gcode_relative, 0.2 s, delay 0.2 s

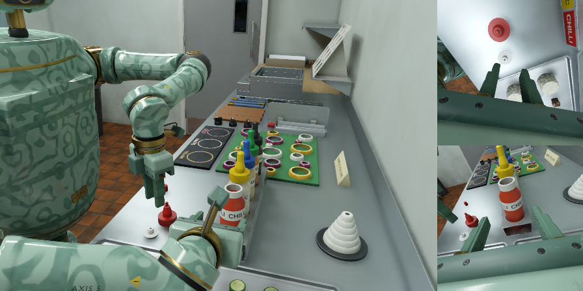R 551 -118 1023, -1 95 -30, 100 0 -1, 72. L 374 -28 989, 2 2 -100, 81 -58 1, 34. Base. Camera 666 -598 1387, -23 89 -39, 97 26 2

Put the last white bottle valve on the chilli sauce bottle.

T2 G91 G1 X-1.2 Y-0.5 Z-11.2 A0.2 B0.2 C1.1 S33.9
